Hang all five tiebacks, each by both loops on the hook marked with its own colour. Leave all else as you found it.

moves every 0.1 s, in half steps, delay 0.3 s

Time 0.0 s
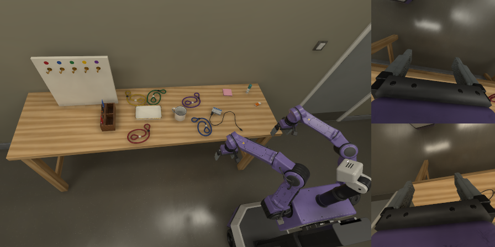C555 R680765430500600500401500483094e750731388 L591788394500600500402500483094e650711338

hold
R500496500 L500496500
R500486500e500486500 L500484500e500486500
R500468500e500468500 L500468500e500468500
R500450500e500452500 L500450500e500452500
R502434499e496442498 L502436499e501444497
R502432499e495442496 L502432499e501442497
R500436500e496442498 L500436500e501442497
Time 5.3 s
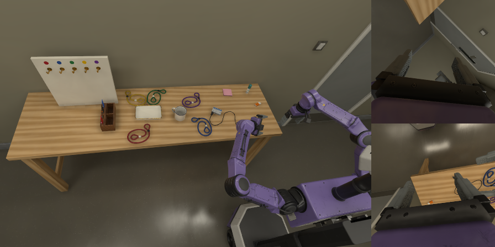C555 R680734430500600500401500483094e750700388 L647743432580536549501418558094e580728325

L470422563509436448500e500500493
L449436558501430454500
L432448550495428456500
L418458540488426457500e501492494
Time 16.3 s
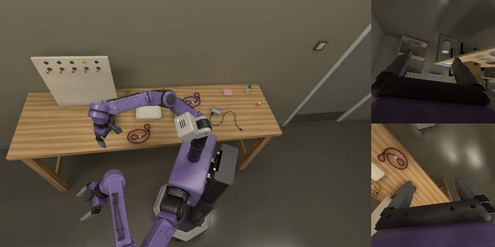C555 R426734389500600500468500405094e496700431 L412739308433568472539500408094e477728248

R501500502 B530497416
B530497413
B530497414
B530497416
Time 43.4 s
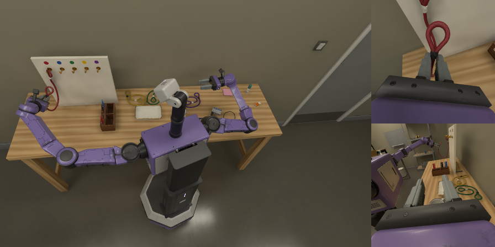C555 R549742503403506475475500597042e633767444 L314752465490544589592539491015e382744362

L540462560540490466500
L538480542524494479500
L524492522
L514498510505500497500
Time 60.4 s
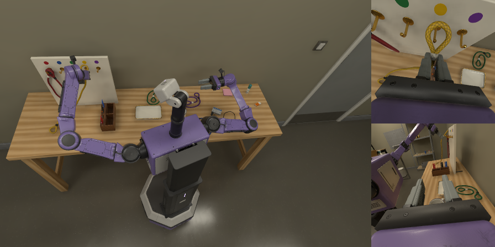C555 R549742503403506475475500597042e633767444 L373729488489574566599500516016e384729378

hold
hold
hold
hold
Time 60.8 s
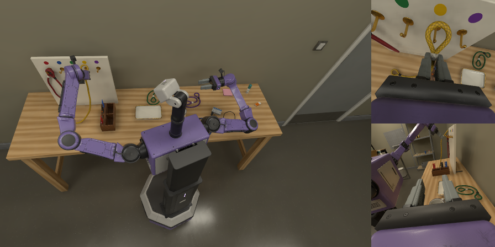C555 R549742503403506475475500597042e633767444 L373729488489574566599500516016e384729378

hold
hold
L498506501
L497514502
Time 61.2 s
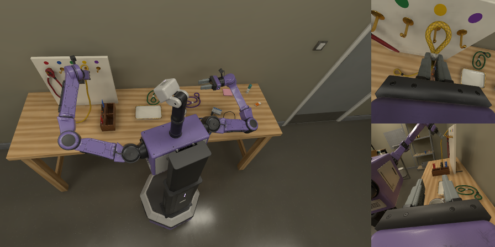C555 R549742503403506475475500597042e633767444 L373729488489574566599501516016e384729378

L495524503
L494532506
L494536509
L494538513
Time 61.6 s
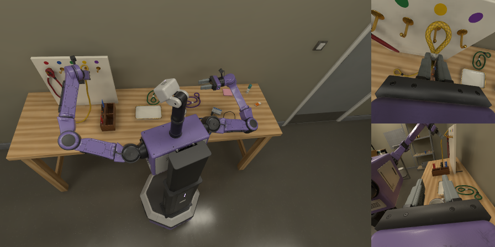C555 R549742503403506475475500597042e633767444 L372730488489574566599501516016e384729378

L494538516
L496536519
L497532517
L498524516
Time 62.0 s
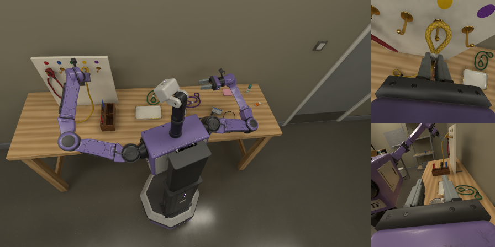C555 R549742503403506475475500597042e633767444 L372735489489574566599500516016e383731378

L498514508
hold
hold
hold
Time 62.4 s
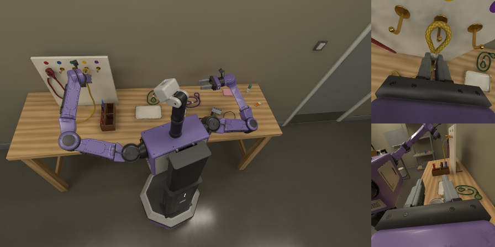C555 R549742503403506475475500597042e633767444 L371741492489574566599500516016e383732379

hold
L500502500500500500517
hold
hold
hold
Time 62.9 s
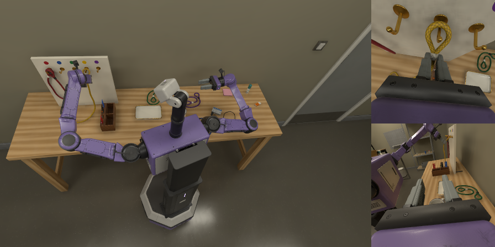C555 R549742503403506475475500597042e633767444 L371741492489574566599501516016e383733379

L501496490499500498510
L500488474498498497500
L490486445493490490500
L475488411488478479500
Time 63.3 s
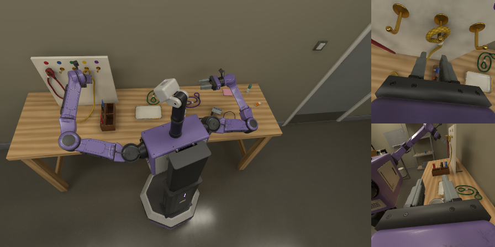C555 R549742503403506475475500597042e633767444 L371742492489574566599501516043e383733379

L448506393479462468500
L420534394471446457500
L397566413464434449500
L383592436459424448500
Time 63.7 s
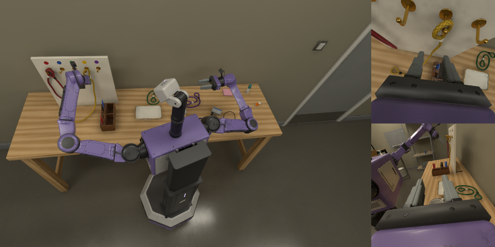C555 R549742503403506475475500597042e633767444 L370740486489576564598497520043e383733375

L378610454456420452500
L381620466455416458500
L387630471455416465500
L397640475455418472500
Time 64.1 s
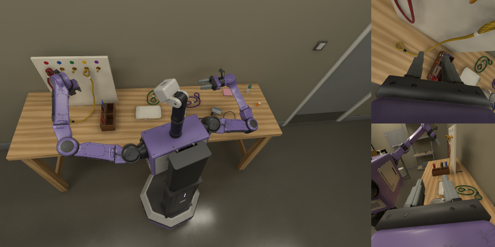C555 R549742503403506475475500597042e633767444 L356747471492588547583480551043e383733372

L414650478460424479500
L430656482462432487500
L451642484470444491500
L469614489478460496500
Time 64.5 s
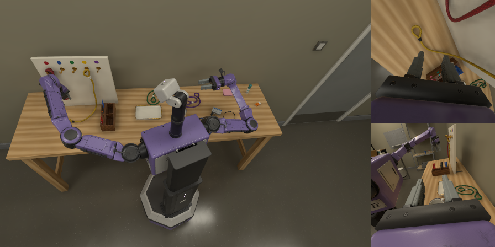C555 R549742503403506475475500597042e633767444 L338767466497598522548482586043e384732386

L484578494486474500500
L493542497
L497518499497494502500
hold
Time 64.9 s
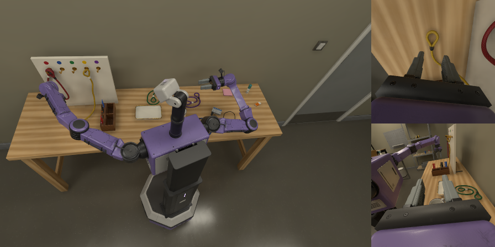C555 R549742503403506475475500597042e633767444 L328789464501600503516497599043e386739401

hold
hold
L513516501500498500497
L524534501500498500496
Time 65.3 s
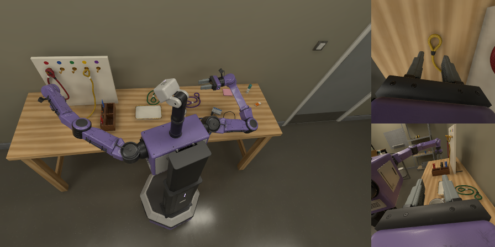C555 R549742503403506475475500597042e633767444 L327794463500600500510500599043e387742404

L539564501500496500500
L544586502500496500500e479538454
L540600502500494500500e486542464
L531598503e490544478
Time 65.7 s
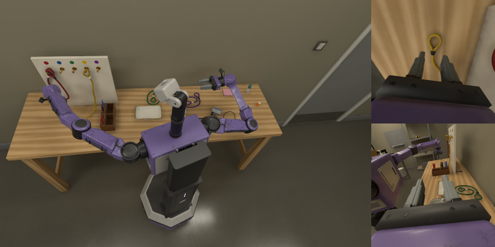C555 R549742503403506475475500597042e633767444 L330797464500600500510500600039e385743400

L520580501
L512556499
L504532499502500499500
hold
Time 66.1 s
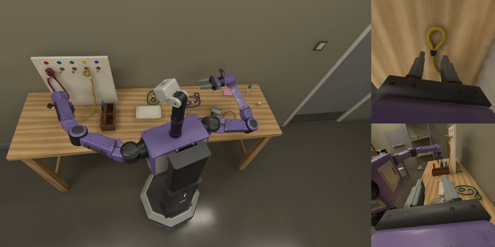C555 R549742503403506475475500597042e633767444 L335810464500600500507500600039e384748396

hold
hold
hold
L502500499500500500462
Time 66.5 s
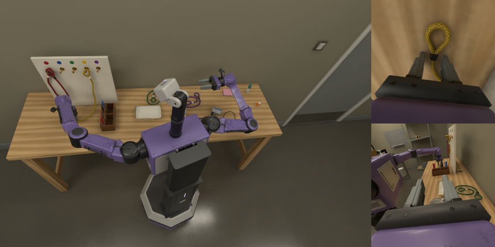C555 R549742503403506475475500597042e633767444 L336818464500600500507500600039e383751395

hold
hold
hold
hold
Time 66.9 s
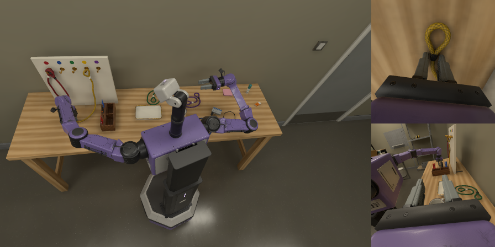C555 R549742503403506475475500597042e633767444 L336818464500600500507500600016e383751395

hold
L502482503506504501500
L506460506511512502500
L515422512526526507500
L527392516538540511500
L544370523550552517500
L557358527559560523500
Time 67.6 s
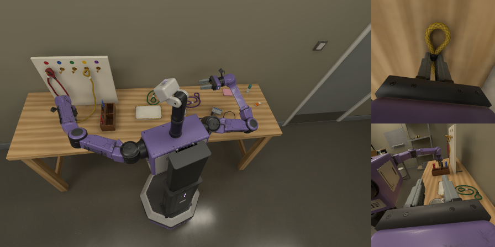C555 R549742503403506475475500597042e633767444 L337816464500600502509498600016e383750394

L567358532563564533500
L574358532567566540500
L581362535568566548500
L584362536568562556500
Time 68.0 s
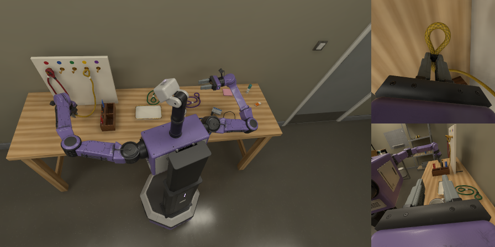C555 R549742503403506475475500597042e633767444 L342798468495596526533477591016e381746377

L584362540568558563500
L582360544567552568500
L576360550564546571500
L570362555562538572500
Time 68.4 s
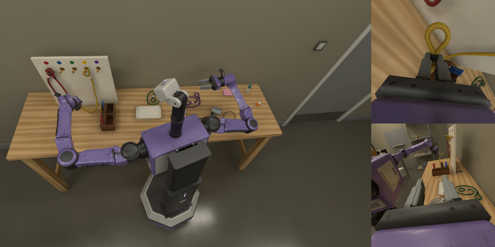C555 R549742503403506475475500597042e633767444 L356774473488575565573462557016e383747356

L556374559553530566500
L541390559545522557500
L524418551532514541500
L512444540522508526500
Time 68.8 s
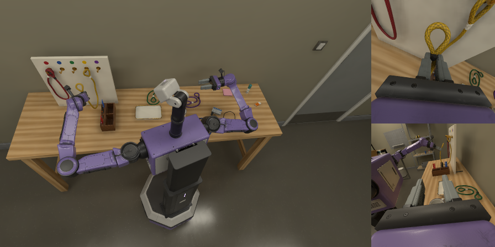C555 R549742503403506475475500597042e633767444 L366754480485547587593477529016e385748351

L502472525512504514500
hold
hold
hold
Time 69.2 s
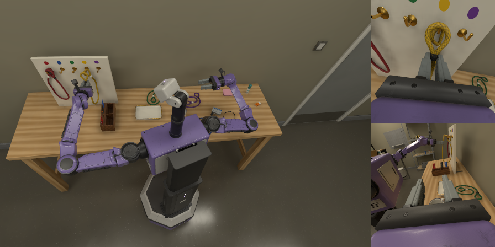C555 R549742503403506475475500597042e633767444 L372740488484524596599498517016e384747354

L500500500
hold
hold
hold
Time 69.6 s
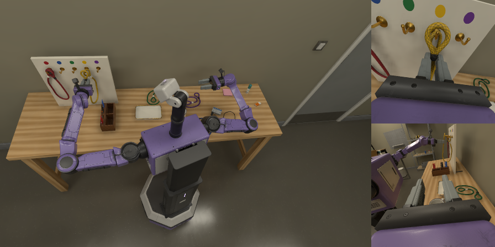C555 R549742503403506475475500597042e633767444 L372738490485522596599500516016e384747355

hold
hold
hold
hold
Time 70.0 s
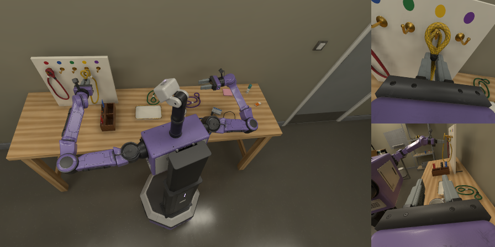C555 R549742503403506475475500597042e633767444 L372738490485522596599500516016e384747355

hold
L500500507
L498500516
L497502528
L494506538
L493512543
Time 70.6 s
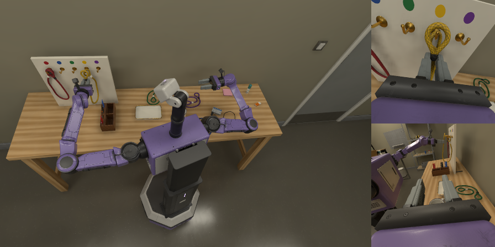C555 R549742503403506475475500597042e633767444 L372738490485522596599500516016e384747355

L493520543
L494524538
L495528529
L498528518
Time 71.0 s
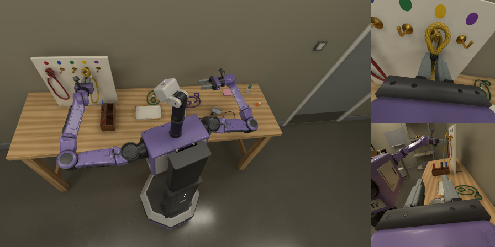C555 R549742503403506475475500597042e633767444 L371739495485522596599500516016e383745360

L499524506
L500516500
L501512497500500500500
hold
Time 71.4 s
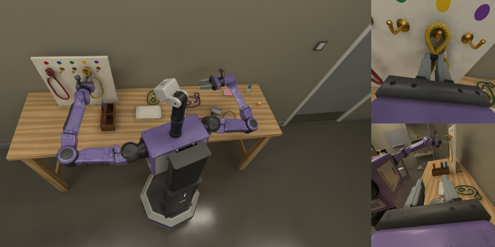C555 R549742503403506475475500597042e633767444 L370743501485522596599500516016e382745365

hold
hold
hold
hold
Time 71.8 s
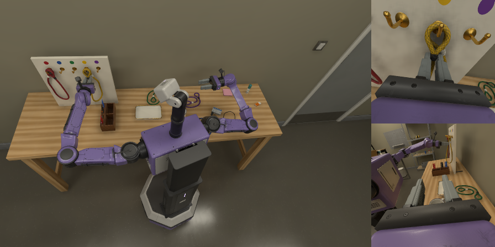C555 R549742503403506475475500597042e633767444 L370745500485521597599500516016e382746364

hold
hold
hold
hold
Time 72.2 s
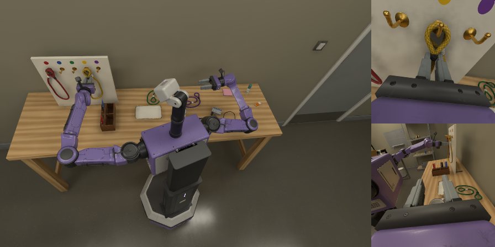C555 R549742503403506475475500597042e633767444 L370745500485521597599500516016e382746364

hold
hold
hold
L500500500500500500516
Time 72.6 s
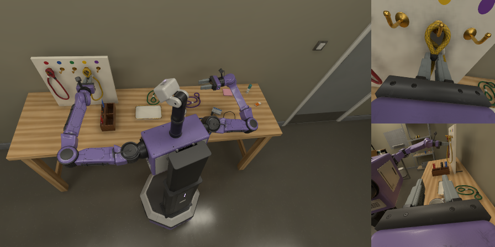C555 R549742503403506475475500597042e633767444 L370745500485521597599500516016e382746364

hold
hold
hold
L501500497500500500510
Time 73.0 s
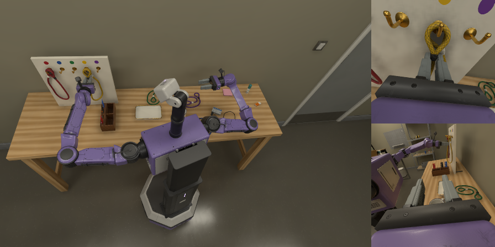C555 R549742503403506475475500597042e633767444 L370745500485521597599500516018e382746364

L509500484498500504500
L521500467493502512500
L551504450485508532500
L581510441475516553500
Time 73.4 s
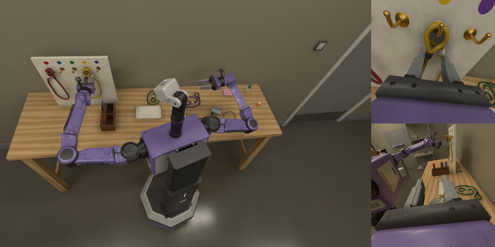C555 R549742503403506475475500597042e633767444 L370745500485521597599500516042e382746364

L611522453466526575500
L629532474457534591500
L638540502452542601500e489488545
L642544523451548604500
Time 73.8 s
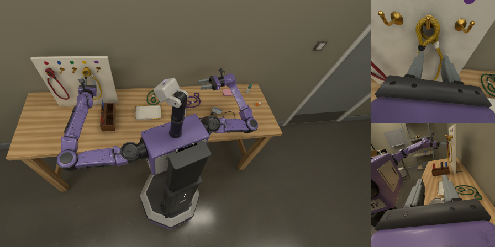C555 R549742503403506475475500597042e633767444 L376746494484525596598514512042e383746359

L640548537450552602500
L638548545453556599500
L636546549453562596500
L635548555454566593500
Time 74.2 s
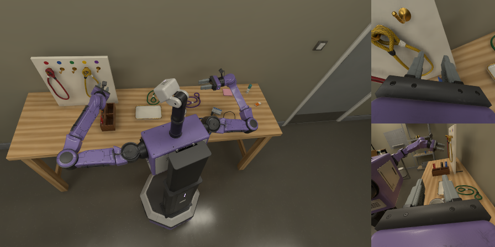C555 R549742503403506475475500597042e633767444 L396751492486540591578561485042e382745362

L633550556454570590500
L631552557455574588500
L630556558455580585500
L627558557458584581500e572444634
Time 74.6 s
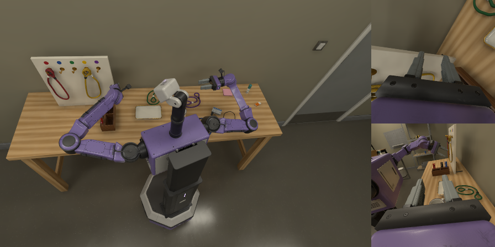C555 R549742503403506475475500597042e633767444 L418759499489555583528582449042e382737382

L626564556460588577500e581458629
L623572555461590571500e589470623
L617582554462592569500e595484617
L611592551463594563500
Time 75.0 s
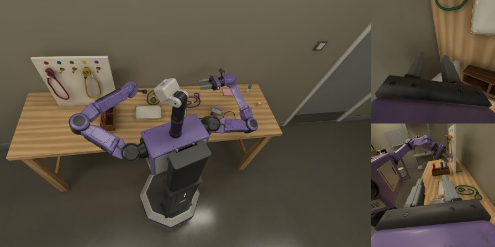C555 R549742503403506475475500597042e633767444 L441768509491571570458561433042e394725409

L597604549465592556500
L581612542470586546500
L556602530477568534500
L535582520486548522500
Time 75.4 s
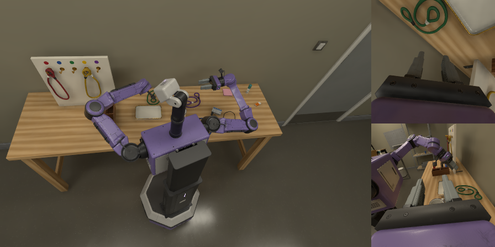C555 R549742503403506475475500597042e633767444 L459781518494582557413523457042e409723427

L517550511492526513500
hold
hold
hold
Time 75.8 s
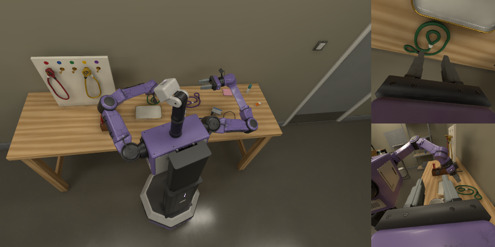C555 R549742503403506475475500597042e633767444 L468796523496588548401502488042e417727435

hold
L497508517
L494520538502500499496
L494540567
L492558582
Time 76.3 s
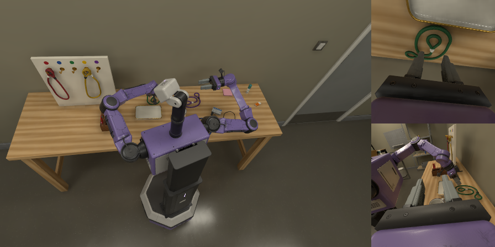C555 R549742503403506475475500597042e633767444 L469799523496588547400500493042e419729436

L494574581
L494580567
L497570543502500499500
L498552523
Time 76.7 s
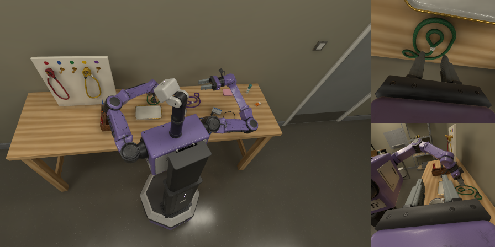C555 R549742503403506475475500597042e633767444 L468805533497588547400500493038e425737442

L499530510
hold
hold
hold
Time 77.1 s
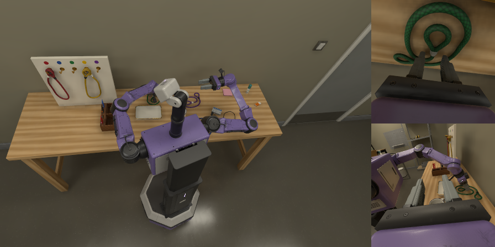C555 R549742503403506475475500597042e633767444 L468815540497588547400500493038e429743444

hold
L500502500500500500462
hold
hold
hold
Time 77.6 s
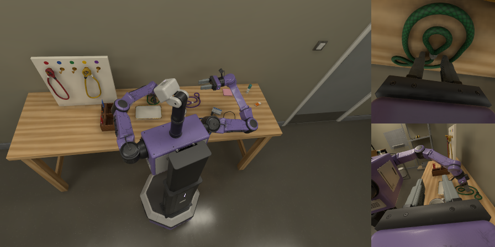C555 R549742503403506475475500597042e633767444 L468816540497588547400500493037e429744444

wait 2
L499482498499498498500
L499458498501494497500
L496414498504490495500
L495376496506484491500
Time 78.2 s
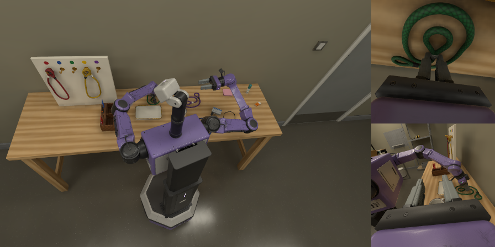C555 R549742503403506475475500597042e633767444 L468816540497588547400500493015e429744444

L491344494509480489500
L490330492511476488500
L486324490514474486500
L485320488518472483500
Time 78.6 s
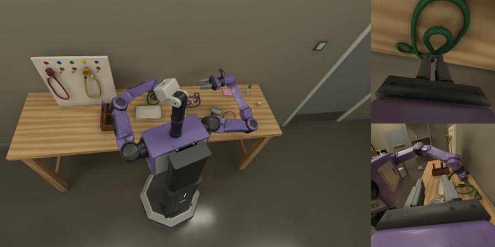C555 R549742503403506475475500597042e633767444 L467800540497587549401505486015e427736442

L484318487520470480500
L480318484522470478500
L479320483523468477500
L479320483525470476500
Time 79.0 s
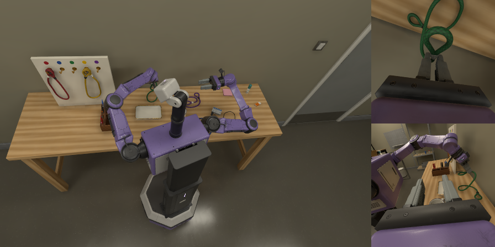C555 R549742503403506475475500597042e633767444 L465776539496583555404513474015e424726438

L476320482527468475500
L476320482528468474500e488452457
L475320481530470473500
L474320479531470470500
